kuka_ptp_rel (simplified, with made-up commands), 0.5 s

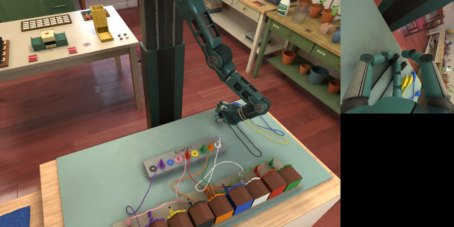R joints -24 36 32 -21 -109 -114, 330 121 879, -83 -2 -56, -31 86 42, 23, tips 0 -19 152, 18 10 153, -17 10 152. Torso joints 789. Base. Camera 1028 -443 1708, -66 28 -70, 39 92 0

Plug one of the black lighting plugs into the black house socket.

PTP_REL {A1 0.04, A2 -0.19, A3 0.41, A4 -0.03, A5 -0.17, A6 -0.12}
GRIP(6.2)
SET_thumb({thumb_x 0.0, thumb_y 6.3, thumb_z -0.7})
SET_index({index_x -7.8, index_y -4.4, index_z 0.1})
SET_middle({middle_x 6.1, middle_y -3.3, middle_z -0.8})
